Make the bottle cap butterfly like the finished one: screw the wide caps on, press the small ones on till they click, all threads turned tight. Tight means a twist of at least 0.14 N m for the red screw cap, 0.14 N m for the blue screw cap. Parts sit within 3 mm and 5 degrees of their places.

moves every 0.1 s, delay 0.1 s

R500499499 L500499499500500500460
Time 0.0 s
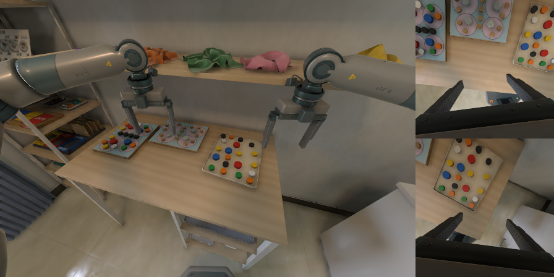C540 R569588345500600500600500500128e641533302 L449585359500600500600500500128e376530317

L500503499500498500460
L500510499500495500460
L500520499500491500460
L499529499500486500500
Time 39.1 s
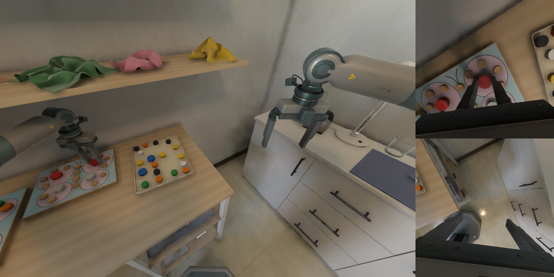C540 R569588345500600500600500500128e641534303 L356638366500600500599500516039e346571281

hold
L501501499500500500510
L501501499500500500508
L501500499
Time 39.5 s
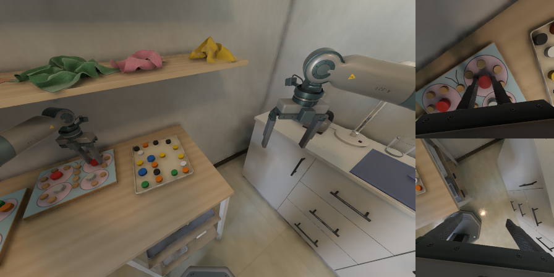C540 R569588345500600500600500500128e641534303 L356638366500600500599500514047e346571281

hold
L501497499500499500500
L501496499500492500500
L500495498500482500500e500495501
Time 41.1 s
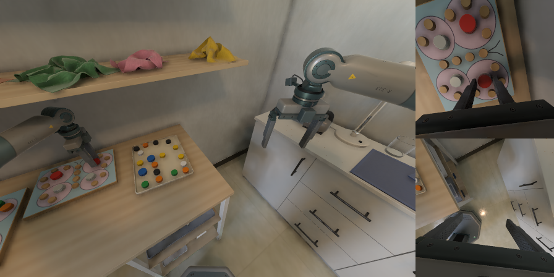C540 R569588345500600500600500500128e641534303 L356637366500600499450501587047e346572281

L501498499501433500500
L501499499501433500500
L500499499500433500500
L500499499500433500500
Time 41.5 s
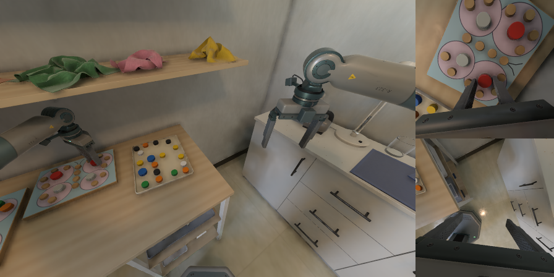C540 R569588345500600500600500500128e641534303 L356637366500600500406500534047e346573281

L501499499500433500500
L501499499500433500500e501501501
L501498499500433500500
L501498499500433500500
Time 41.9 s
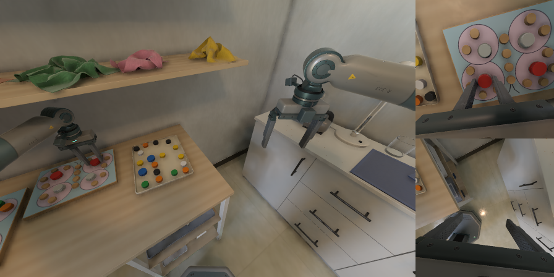C540 R569588345500600500600500500128e641534303 L356637366500600500410500456047e347574281

L501498499500433500500
L501499499500436500500
L500499499500455500500
hold
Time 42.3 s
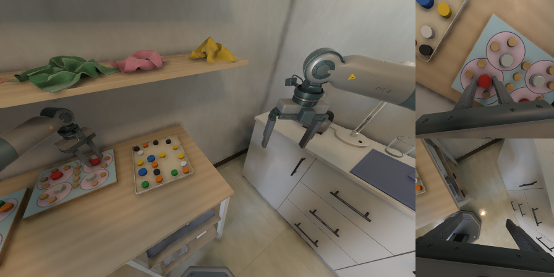C540 R569588345500600500600500500128e641534303 L356637366501600500478500402047e347575281

L501499499500493500500
L501499499
hold
L501499499500500501485
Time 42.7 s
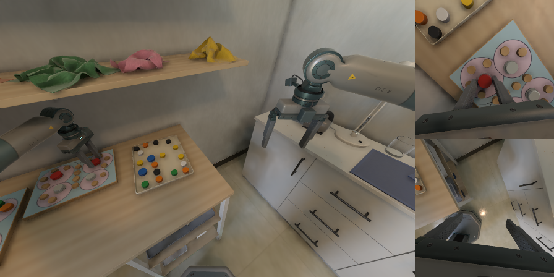C540 R569588345500600500600500500128e641534303 L356637366501600500499500400047e347575281

hold
hold
hold
L501499499500504500492
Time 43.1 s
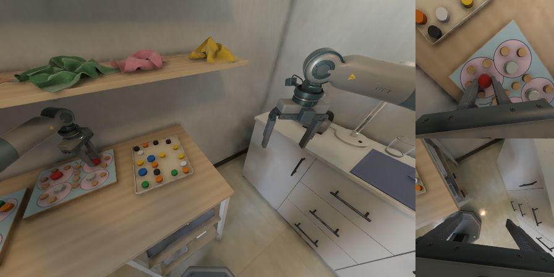C540 R569588345500600500600500500128e641534303 L356637366500600500499500400040e347575281

L501499499500523500500
L501499499500545500500
L501500499500562500500
L501500499500568500500
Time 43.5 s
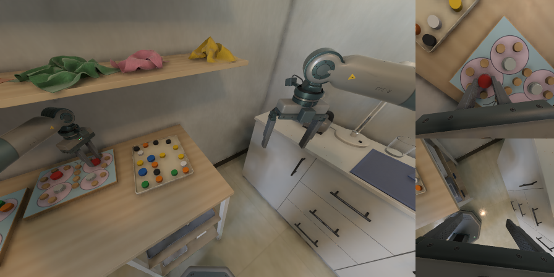C540 R569588345500600500600500500128e641534303 L356637366500600500477500403040e347575281

L501500499500569500500
L501500499500569500500
L501501499500569500500
L501501499500569500500
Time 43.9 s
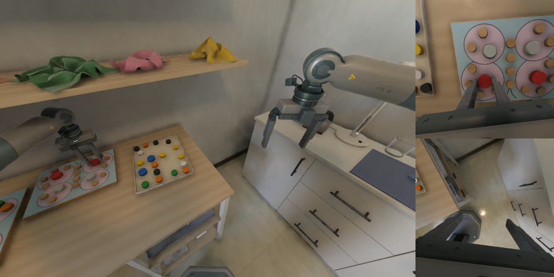C540 R569588345500600500600500500128e641534303 L356637366500600500413500450040e347574281

L501501499500570500500
L501501499500570500500
L501501499500570500500
L501501499500569500500
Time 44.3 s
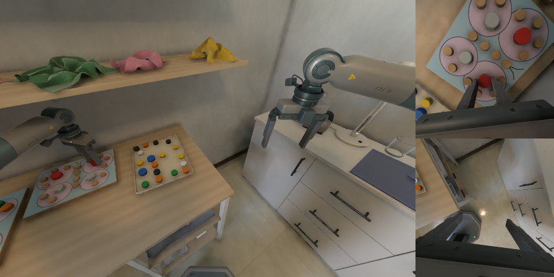C540 R569588345500600500600500500128e641534303 L356637366500600500405500531040e346573281

L501501499500569500500
L501501499500569500500
L501501499500570500500
L501501499500570500500
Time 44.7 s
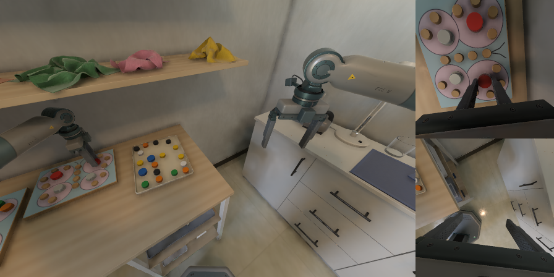C540 R569588345500600500600500500128e641534303 L356638366500600500449500586040e346572281

L501501499500569500500
L501501499500569500500
L501501499500569500500
L501501499500570500500e501497504
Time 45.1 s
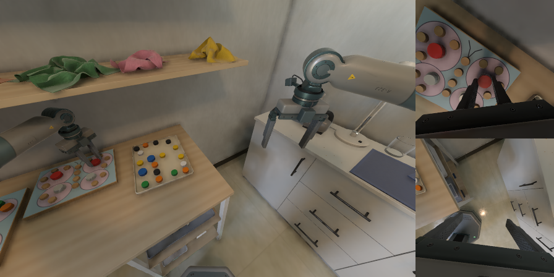C540 R569588345500600500600500500128e641534303 L356638366500600500539500592040e346572281

L501501499500570500500
L501501499500567500500
L501500499500548500500
hold
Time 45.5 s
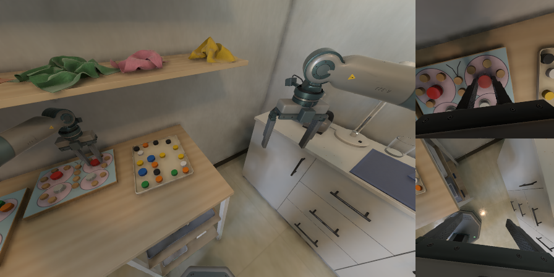C540 R569588345500600500600500500128e641534303 L356638366500600500594500535040e346570281

L501499500500509500500
hold
hold
hold
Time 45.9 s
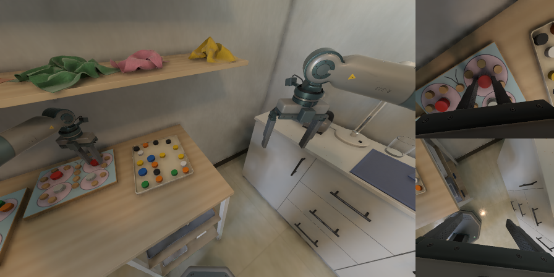C540 R569588345500600500600500500128e641534303 L356638366500600499599500515040e346570281

L501499499501501500510
L501499499501501500507
L500499499
hold
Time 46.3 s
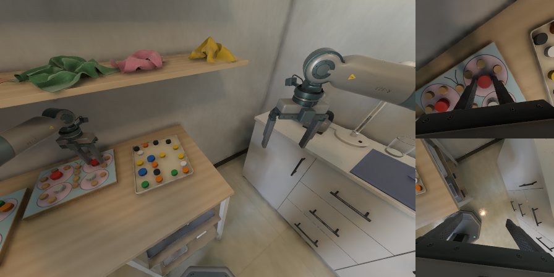C540 R569588345500600500600500500128e641534303 L356638366500600500599500514047e346570281

L500497499
L500489499
L502480499500498500500
L510478498500488500500
L520483495500475500500
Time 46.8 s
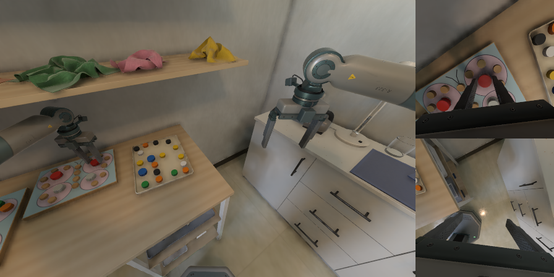C540 R569588345500600500600500500128e642534303 L356636366500600500599500514047e346569281

L532491493500462500500
L541496491500454500503
L549498490500450500500
L554499489499449500500
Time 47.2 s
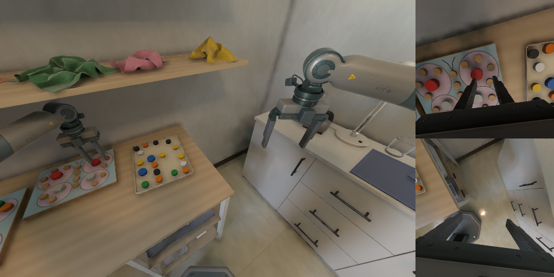C540 R569588345500600500600500500128e641534303 L365631364500600500587500550050e346569281

L556499489499449500500
L557499489500449499500e509505515
L557499489500449499500e511507517
L558499488500448499500e513508519
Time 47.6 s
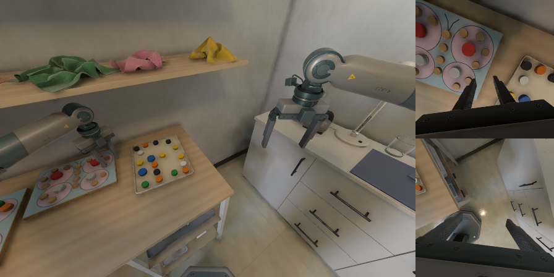C540 R569588345500600500600500500128e641534303 L384632361499600500543501590050e348572284

L559499488500448499500
L557502489500447500500
L554507490500446500500
L546512490500448499500
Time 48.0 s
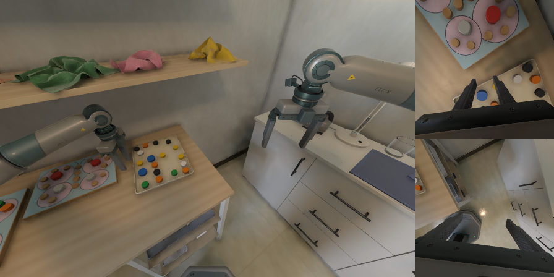C540 R569588345500600500600500500128e641534303 L404632358499600500482500598050e352575291

L537512492500456499500
L526510494500467499500
L516506496500480500500
L508503498500489500500
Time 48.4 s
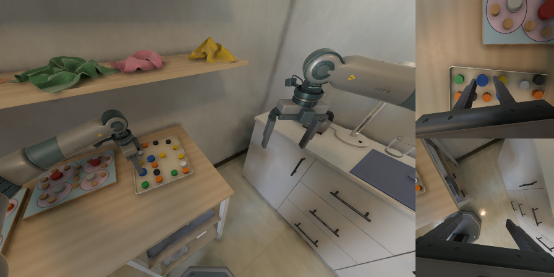C540 R569588345500600500600500500128e641534302 L416636355500600500437500578050e357581296

L503500499
hold
hold
hold
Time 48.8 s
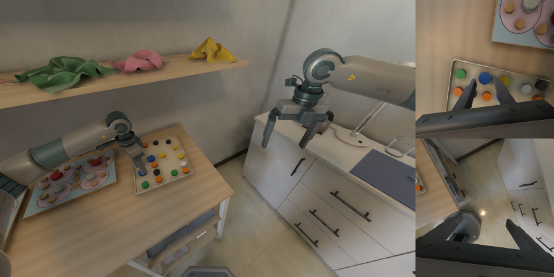C540 R569588345500600500600500500128e641534303 L420637355500600500427500568050e358582297

hold
hold
L499499499
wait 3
L500506499
L499512498
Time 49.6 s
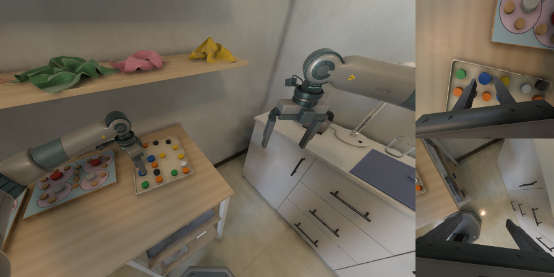C540 R569588345500600500600500500128e641534302 L419637355500600500427500568050e358582297

L499515498
L499512498
L500508499
hold
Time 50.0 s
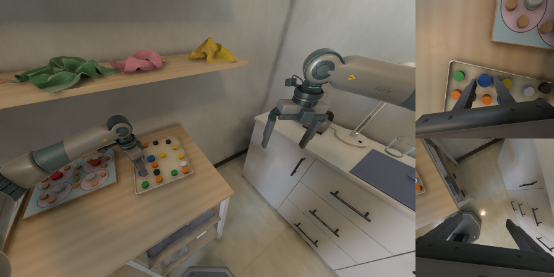C540 R569588345500600500600500500128e641534302 L419641354500600500427500568050e358583296

hold
L500500499500500500483
L500499499
hold
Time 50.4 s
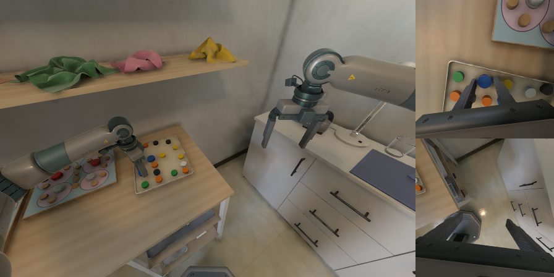C540 R569588345500600500600500500128e641534302 L419643354500600500427500568040e358584296

hold
L500497499500500500492
L500489499
L499479499500498500500
L492473497500486500500
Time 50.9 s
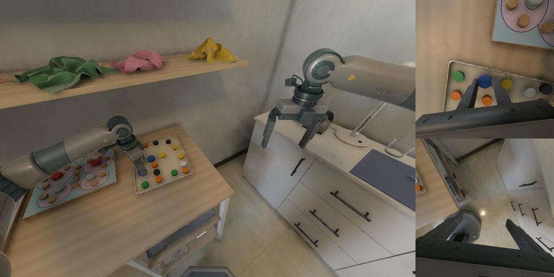C540 R569588345500600500600500500128e641534302 L419641354500600499427500568039e358584296

L482474494500472500500
L468480490500454500500
L457487486500441500500
L446493483500434500500
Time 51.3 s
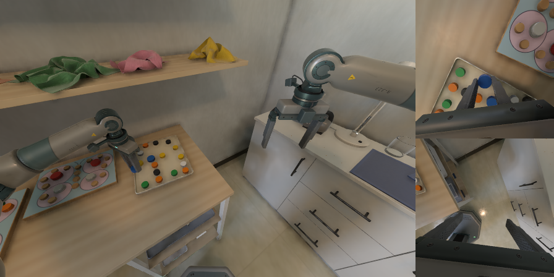C540 R569588345500600500600500500128e641534302 L412633352500600500407500537039e355580293

L441497481500431500500
L437499481500431500500
L437499481500431501500
L436499481500431501500
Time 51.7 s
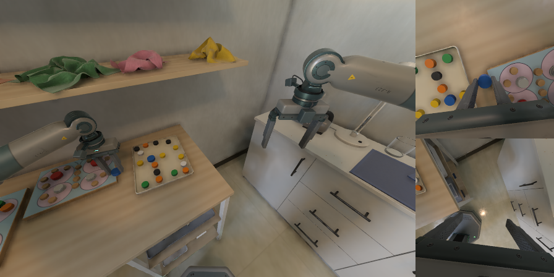C540 R569588345500600500600500500128e641534303 L392632346501600500410501457039e346576278

L437499481500431501500
L436499481500431501500
L437499480500431500500
L437498480500431500500
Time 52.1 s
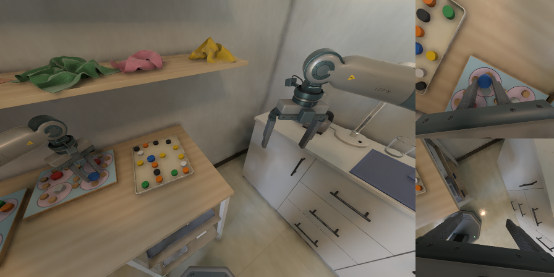C540 R569588345500600500600500500128e642534303 L370632340500600500471500404039e339569262

L438498481500431500500
L442498482500431501500
L448499484500433501500
L459500487500442501500
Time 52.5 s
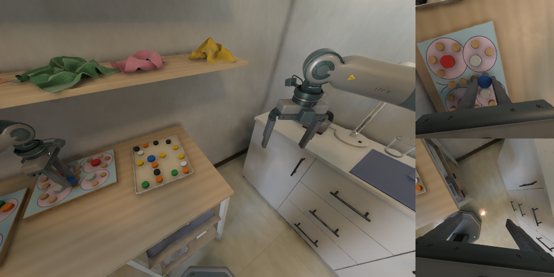C540 R569588346500600500600500500128e642534303 L349632334500600500551500414039e335560250

L470500490500455500500
L482501494500471500500
L490500496500484500500
L497500498
